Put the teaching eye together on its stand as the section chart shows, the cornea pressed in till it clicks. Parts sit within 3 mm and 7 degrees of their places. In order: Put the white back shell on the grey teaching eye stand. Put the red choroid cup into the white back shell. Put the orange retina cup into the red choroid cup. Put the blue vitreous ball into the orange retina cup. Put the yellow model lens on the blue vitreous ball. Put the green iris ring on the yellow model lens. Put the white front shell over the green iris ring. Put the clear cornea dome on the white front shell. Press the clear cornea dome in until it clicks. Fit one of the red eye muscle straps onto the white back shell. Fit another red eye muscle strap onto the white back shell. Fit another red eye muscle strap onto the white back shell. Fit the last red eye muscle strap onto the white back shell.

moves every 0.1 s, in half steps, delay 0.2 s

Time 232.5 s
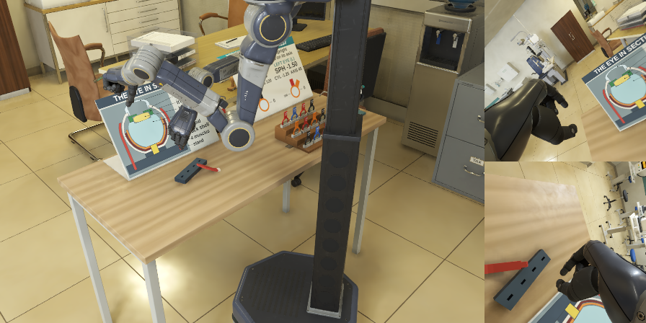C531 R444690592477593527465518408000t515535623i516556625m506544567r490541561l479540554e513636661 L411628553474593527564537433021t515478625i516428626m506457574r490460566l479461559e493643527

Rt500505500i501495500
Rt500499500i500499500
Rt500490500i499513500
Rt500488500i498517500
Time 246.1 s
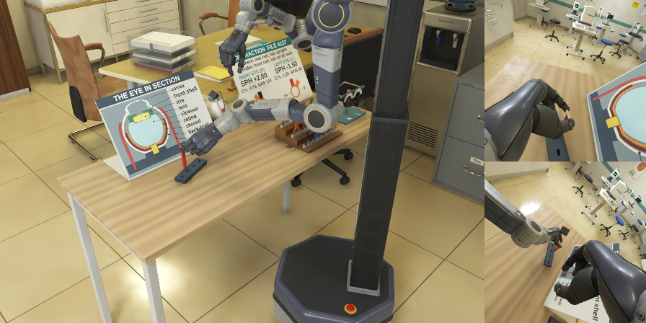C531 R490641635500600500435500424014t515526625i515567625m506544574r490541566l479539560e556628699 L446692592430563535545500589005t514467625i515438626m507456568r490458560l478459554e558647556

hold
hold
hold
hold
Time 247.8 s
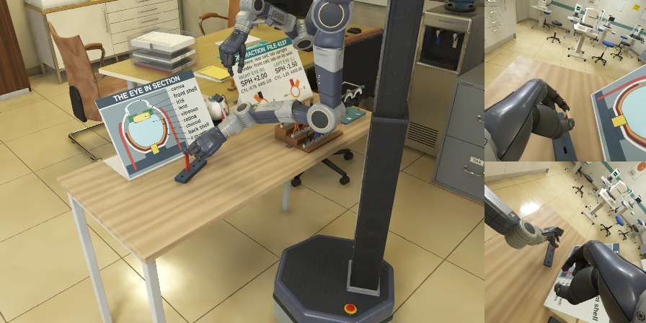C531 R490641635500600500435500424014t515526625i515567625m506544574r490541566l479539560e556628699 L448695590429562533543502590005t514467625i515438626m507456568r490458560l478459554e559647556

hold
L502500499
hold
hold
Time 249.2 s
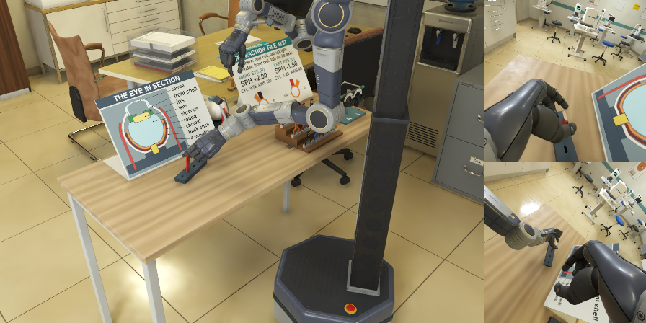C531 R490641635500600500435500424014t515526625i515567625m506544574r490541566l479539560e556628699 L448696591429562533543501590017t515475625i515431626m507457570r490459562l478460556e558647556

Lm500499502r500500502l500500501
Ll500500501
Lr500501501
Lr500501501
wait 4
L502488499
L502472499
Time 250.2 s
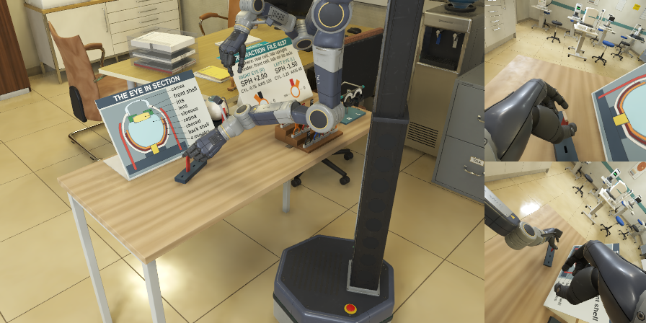C531 R490641635500600500435500424014t515526625i515567625m506544574r490541566l479539560e556628699 L448697591429562533543501590017t515476625i515431626m507456574r490460566l479461559e558647556

L503462488498502497500
L505456466491508494500
L506464441486514491500
L506476421482516489500
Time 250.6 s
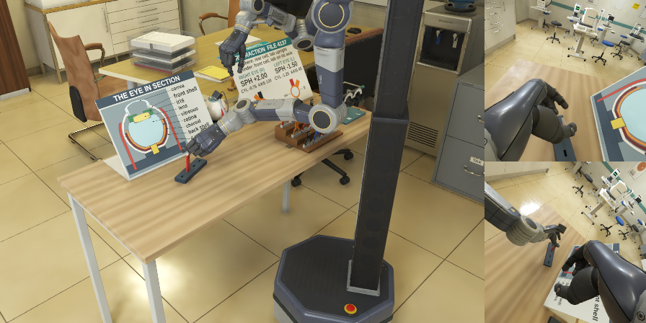C531 R490641635500600500435500424014t515526625i515567625m506544574r490541566l479539560e556628699 L448690589431564533545502589017t515476625i515431626m507456574r490460566l479461559e560647556

L506488411478518487500
L507494408477520485500
L507498408478520484500
L507498408477518482500
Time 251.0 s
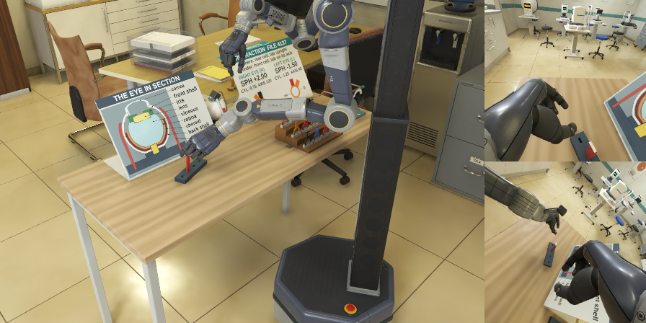C531 R490641635500600500435500424014t515526625i515567625m506544574r490541566l479539560e556628699 L450686571442575531556510582017t515476625i515431626m507456574r490460566l479461559e570646556

L508500410477518482500
L508500410479520481500
L506498411479518478500
L506500411479518478500
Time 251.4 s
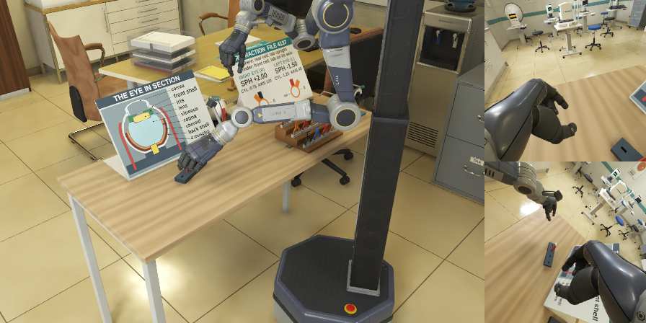C531 R490641635500600500435500424014t515526625i515567625m506544574r490541566l479539560e556628699 L452687548459588524571514570017t515476625i515431626m507456574r490460566l479461559e571646558

L506502411479518478500
L508500410481516477500
L506500411481516477500
L506502411481516474500
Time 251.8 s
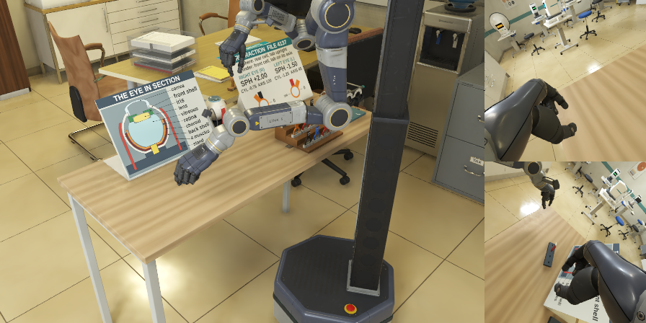C531 R490641635500600500435500424014t515526625i515567625m506544574r490541566l479539560e556628699 L453687530475595516580511559017t515476625i515431626m507456574r490460566l479461559e564646559

L508502412481514474500
L506500416482512476500
L504500438487508482500
L504498472494504492500
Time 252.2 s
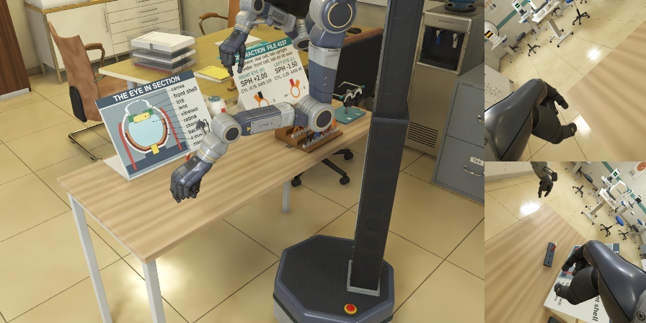C531 R490641635500600500435500424014t515526625i515567625m506544574r490541566l479539560e556628699 L455688508497600503588502548017t515476625i515431626m507456574r490460566l479461559e547646557

hold
hold
hold
hold
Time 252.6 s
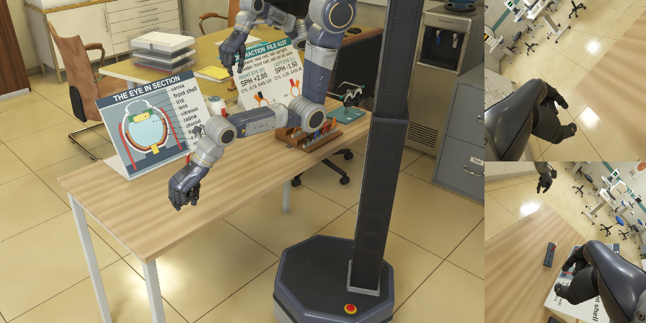C531 R490641635500600500435500424014t515526625i515567625m506544574r490541566l479539560e556628699 L456688504500600501589499546017t515476625i515431626m507456574r490460566l479461559e544645556

hold
L500500500
hold
L501498502
hold
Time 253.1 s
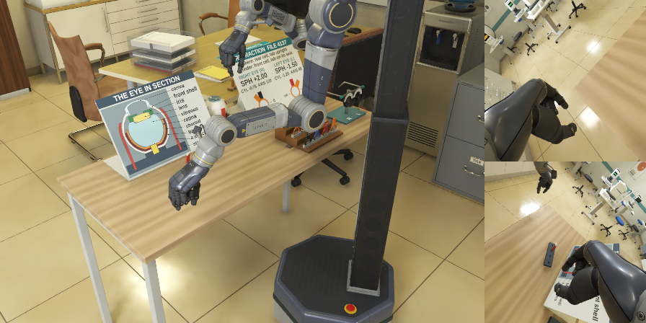C531 R490641635500600500435500424014t515526625i515567625m506544574r490541566l479539560e556628699 L455688504500600501589499546017t515476625i515431626m507456574r490460566l479461559e544645556

hold
R501498502 L503498500
R501488502e498486504 L503488500e504490495
R503472500e498468504 L503472500e504474495
R504458499e497458502 L502458499e499460498
R504454499e496456501 L503452500e497458500
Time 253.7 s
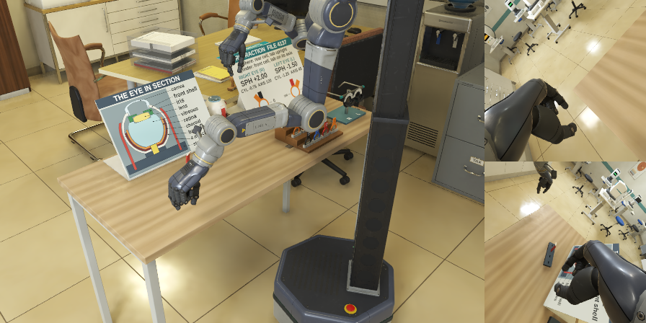C531 R490639635500600500435500424014t515526625i515567625m506544574r490541566l479539560e555625700 L455686505500600500589500547017t515476625i515431626m507456574r490460566l479461559e545643555

R503456500e497458500 L503454500e499460498
R503464500e500462497 L503464500e500460500
R503480500e503476498 L503480500e500472500
R503494500500502500500
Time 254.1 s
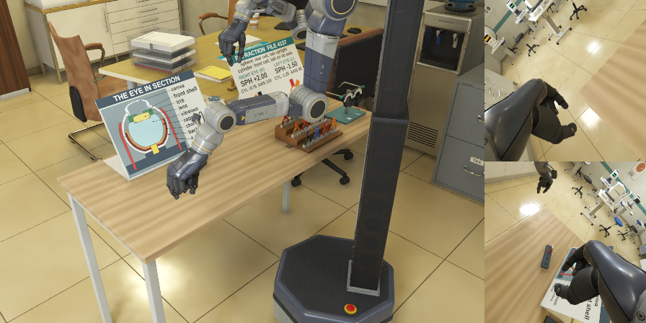C531 R490630635500600500435500424014t515526625i515567625m506544574r490541566l479539560e555618700 L455678505500600501589500547017t515476625i515431626m507456574r490460566l479461559e545636555

hold
hold
hold
hold
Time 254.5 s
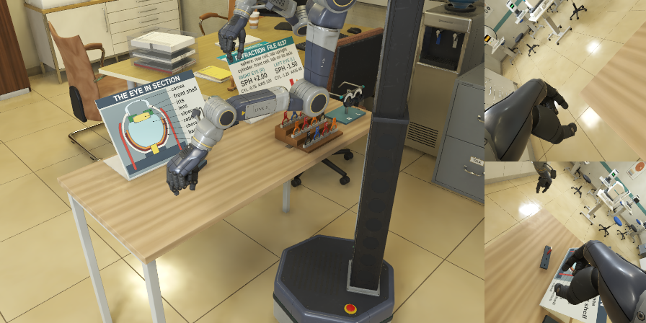C531 R490628635500600500435500424014t515526625i515567625m506544574r490541566l479539560e556615700 L456675505500600501589499547017t515476625i515431626m507456574r490460566l479461559e545632555

B503502502
B509509508
R500500500 L499500498 B518517515
R494502495 B526524522
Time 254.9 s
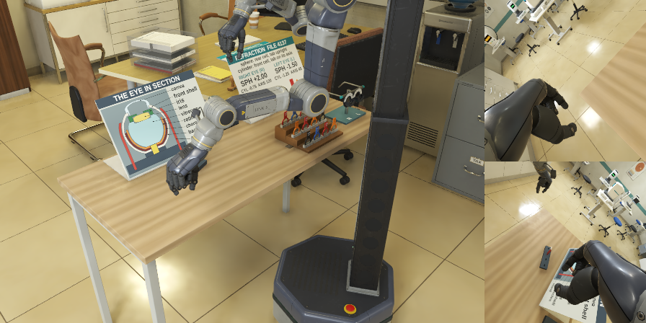C531 R489627633499600500435499424014t515526625i515567625m506544574r490541566l479539560e553615698 L455675503500600500588500547017t515476625i515431626m507456574r490460566l479461559e544632554

B533531528
B538537532
B542541536
B545544539
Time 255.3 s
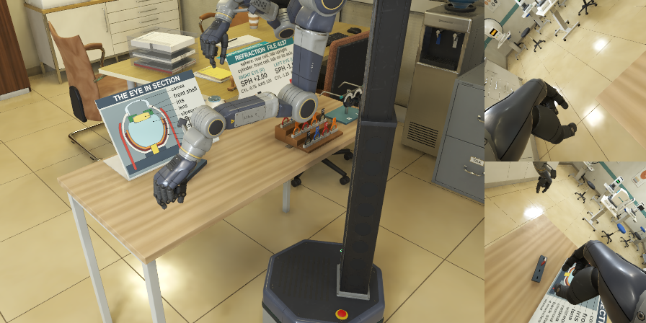C531 R472628618500600500441499419014t515526625i515567625m506544574r490541566l479539560e536615690 L448675486500600500585500553017t515476625i515431626m507456574r490460566l479461559e535632545

B546545540
B545544539
B543543538
B540540535
